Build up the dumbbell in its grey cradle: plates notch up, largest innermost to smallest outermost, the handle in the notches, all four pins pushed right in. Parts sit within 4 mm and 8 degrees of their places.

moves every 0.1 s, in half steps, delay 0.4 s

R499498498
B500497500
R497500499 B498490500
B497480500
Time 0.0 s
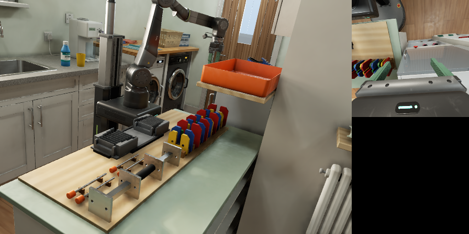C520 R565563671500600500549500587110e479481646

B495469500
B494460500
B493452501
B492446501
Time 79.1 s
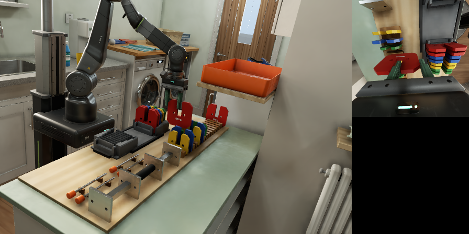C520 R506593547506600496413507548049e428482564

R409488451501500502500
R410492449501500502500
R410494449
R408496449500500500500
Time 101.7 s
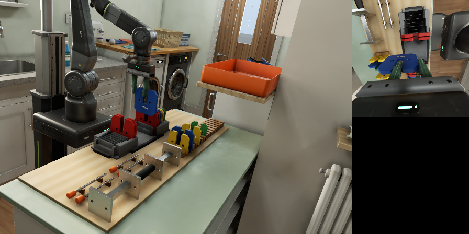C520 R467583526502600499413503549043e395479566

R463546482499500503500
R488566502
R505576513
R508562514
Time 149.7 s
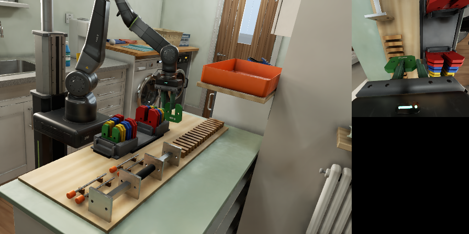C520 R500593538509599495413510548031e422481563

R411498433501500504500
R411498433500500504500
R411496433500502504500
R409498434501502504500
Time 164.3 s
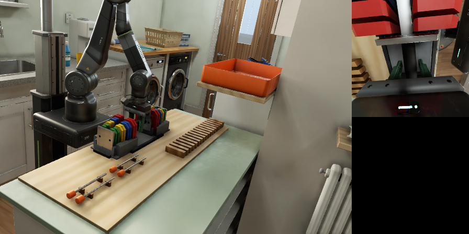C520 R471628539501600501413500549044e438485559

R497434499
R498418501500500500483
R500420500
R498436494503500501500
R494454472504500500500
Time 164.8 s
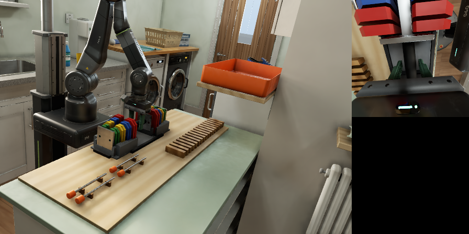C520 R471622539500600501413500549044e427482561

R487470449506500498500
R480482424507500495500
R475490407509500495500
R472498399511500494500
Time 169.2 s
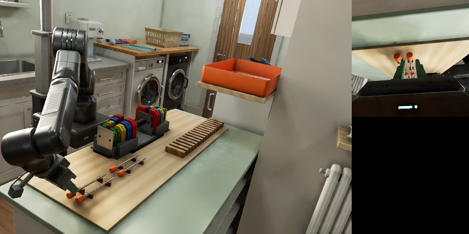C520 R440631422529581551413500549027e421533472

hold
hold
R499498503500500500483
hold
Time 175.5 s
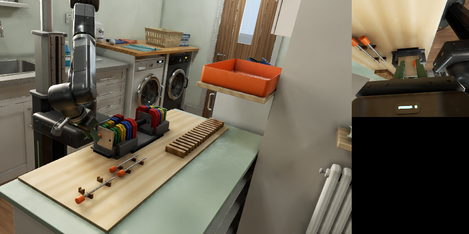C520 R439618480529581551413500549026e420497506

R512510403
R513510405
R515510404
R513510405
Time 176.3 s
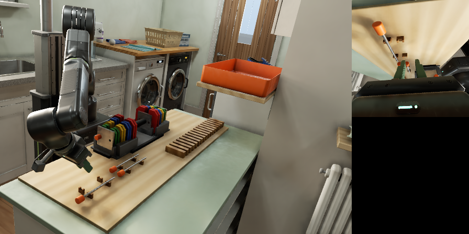C520 R445623436529581551413500549026e424522480

R504506481
R502504493
R500502500
hold
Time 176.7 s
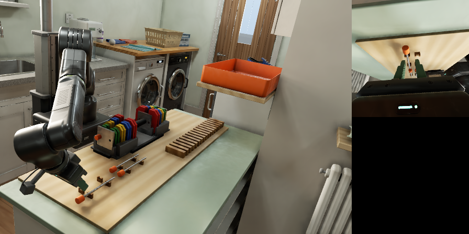C520 R447626420529581551413500549026e425535472

hold
hold
R498508501501500502500
R498518501
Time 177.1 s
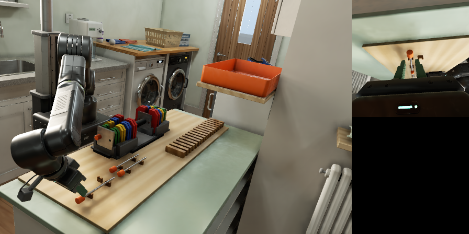C520 R447627418529581551413500549026e425536471

R499528503
R499530503
R499526503498500501500
R501520502
R501510504
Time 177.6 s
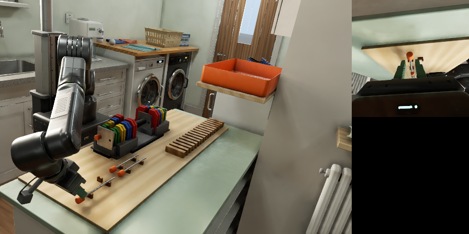C520 R447630417528581551413500549026e425539470

R499502503
hold
R499498503500500500484
hold
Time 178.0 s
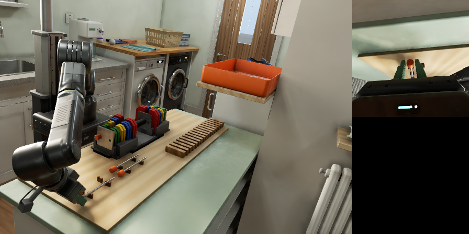C520 R447636417528582551413499549026e426541469

hold
hold
hold
hold
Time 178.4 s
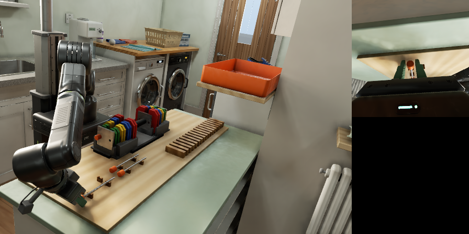C520 R447636417528581551413499549026e426541469

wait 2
R499480503
R496460506
R490440519
R485430534
R474436555
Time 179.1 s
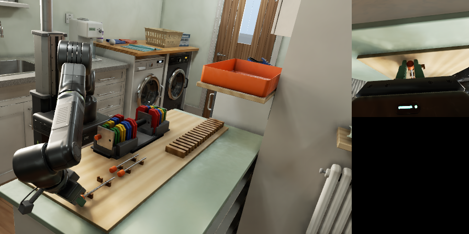C520 R447635417528582551413499549019e426540469

R463454576
R457474589
R454490592
R455498590
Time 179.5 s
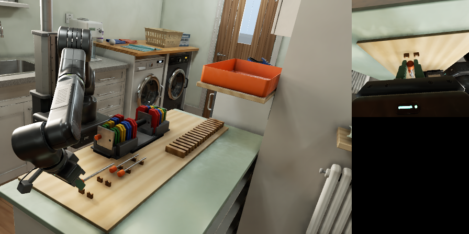C520 R444621424528582550413500549019e423527476

R461498583
R473498564
R485498544
R496498529
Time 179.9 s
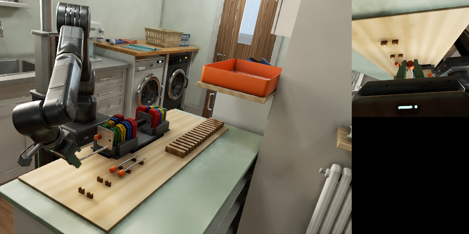C520 R434618444528582550413500549019e418512488

R503498518
R504498509
hold
R501498502499500498500
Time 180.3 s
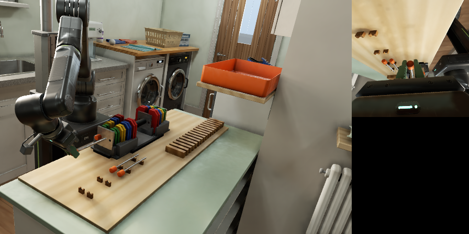C520 R431618455528582551413499549019e416506493

hold
hold
R500506504
R502516506
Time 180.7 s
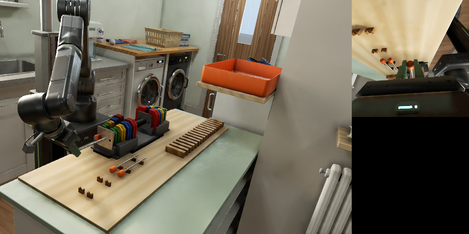C520 R431618455528582551413500549019e416506494

R503520507
R504518509
R506510515
R509504518
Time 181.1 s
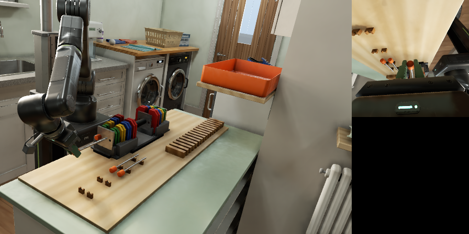C520 R431620456529581551413500549019e416507493

R511500524
R515498528502500499500
R519498540
R525498548
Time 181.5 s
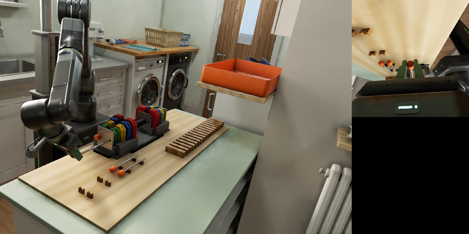C520 R433623458528582550413500549019e417507493

R529498555
R530498557
R531498559
R528496558
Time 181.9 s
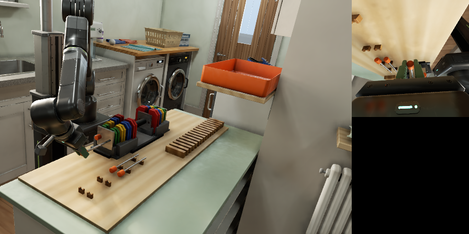C520 R437623466529581551413500549019e420504497

R528498558
R529498555
R524498546
R517498534
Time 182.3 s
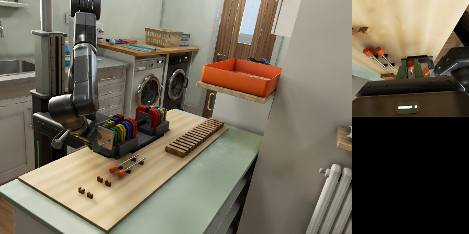C520 R445623480529581551413500549019e423500504

R512498525
R509498518500500500511
R504498511
hold
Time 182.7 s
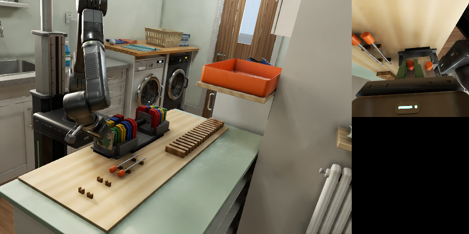C520 R450623488529581551413500549019e426497509

hold
hold
hold
R495488493
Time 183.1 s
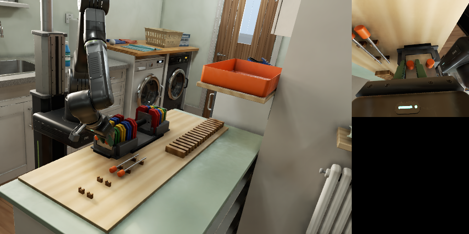C520 R451623490528581551413500549030e427496510

R494476483
R499476468
R508484454
R524502440
R538518430500500500497
R541526429
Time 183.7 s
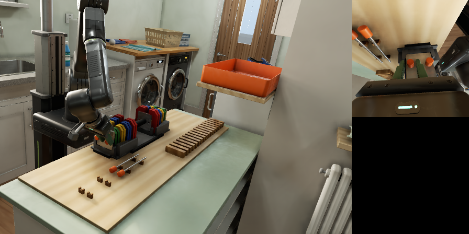C520 R450620488529581551413500549030e425496510

R537526435
R528520451
R518516469
R509512484
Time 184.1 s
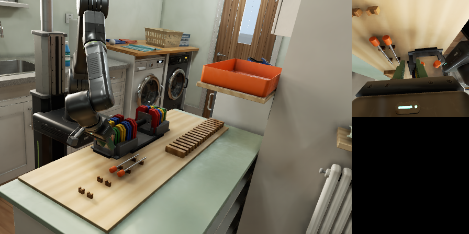C520 R456621473528581551413499549030e430504501

R504506494
R502502499
hold
hold
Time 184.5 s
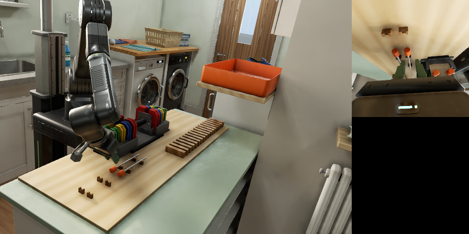C520 R462626463528581552413499549027e433510495

hold
R499508503498500501500
R499520503
R499528503
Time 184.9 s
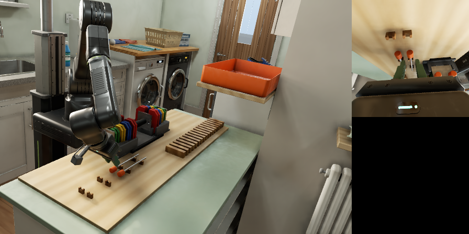C520 R462627462528581551413500549027e433510494

R499532503
R499528503
R499520503
R499510503497500499500
hold
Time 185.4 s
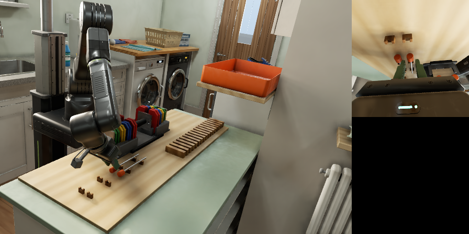C520 R462632462528581551413500549027e434513492

hold
R500498500500500500483
hold
hold
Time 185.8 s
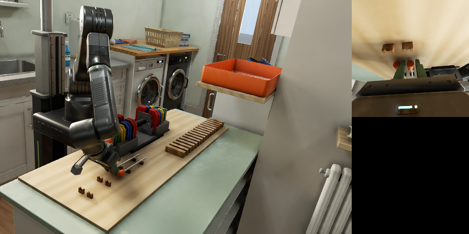C520 R462636462528582550413500549027e435515491

hold
hold
hold
hold
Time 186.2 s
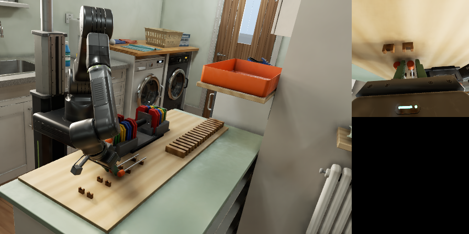C520 R462636462528582550413500549020e435515490

hold
R500480504
R499460503500502500500
R499432503500506500500
R501410502500510500500
R505398507500518500500
R508398514498528501500
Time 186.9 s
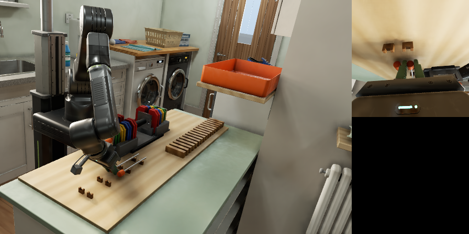C520 R462633462529582550413500549019e434512493

R513412536497532503500
R520430559497534503500
R528456579495538504500
R530478591494542507500
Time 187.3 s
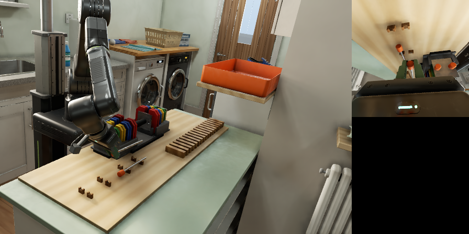C520 R463614463534582546419500559019e428500505

R531494597493544511500
R531498597494546513500
R529500598493550515500
R526500597494552517500
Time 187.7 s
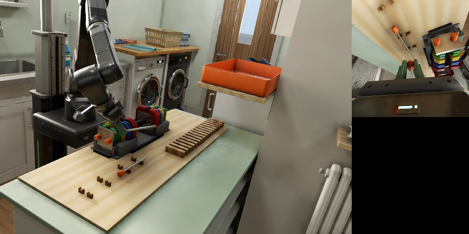C520 R468601476542585532439500579019e422487527

R527500593496550517500
R524500585499548515500
R522500581501548513500
R522500580502548510500
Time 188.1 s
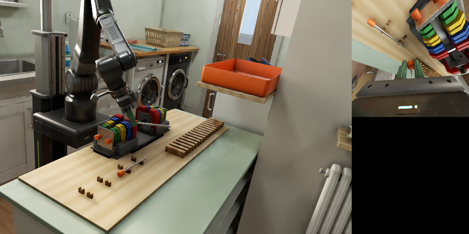C520 R475601498540591511472500596019e417481550

R522500580504548509500
R523498583503550507500
R524500587504552505500
R526500591503554501500
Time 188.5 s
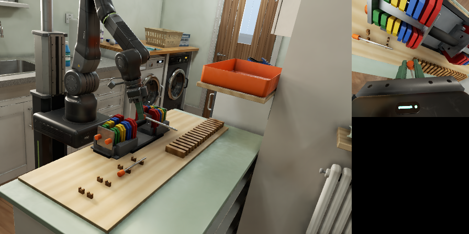C520 R481601517531595496509501600019e412479560

R527500593502556499500
R527500593500558496500
R528500592497558493500
R529500594492558490500
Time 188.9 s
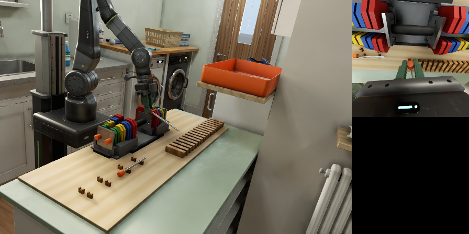C520 R486601535523597487545501589019e412479564

R530500596488558490500
R528498596486558490500
R527498594485556493500
R527498594483554496500
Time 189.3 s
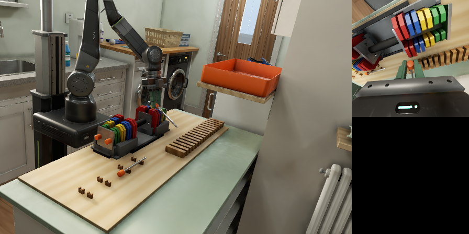C520 R493601556519595475578501562019e419480570

R526500597484554497500
R524500598485550499500
R524498598485548501500
R524498598489546500500
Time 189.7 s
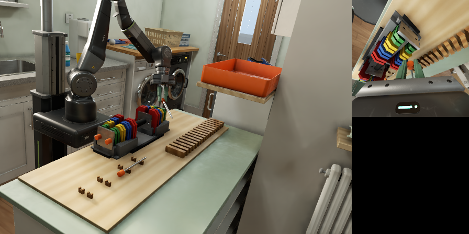C520 R499601578510590457597500524019e433485584

R524500598492542501500
R523510594494536502500
R521528588496532501500
R515548569498528501500
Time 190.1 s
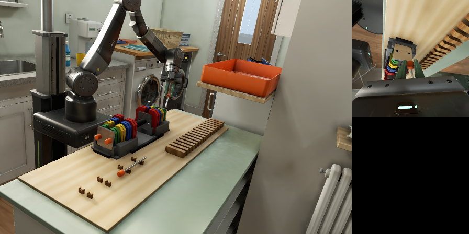C520 R505600600492584446599500486019e447496601

R507568542500524500500
R502566516500516500500
R498550501
R495528493
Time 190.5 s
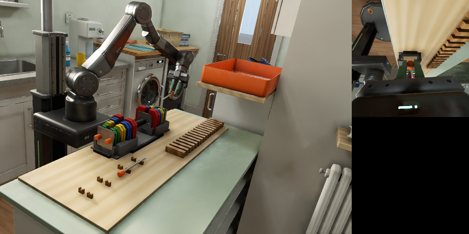C520 R510605621477581447592500460019e458509614

R494512489502500499500
R495502491
hold
hold
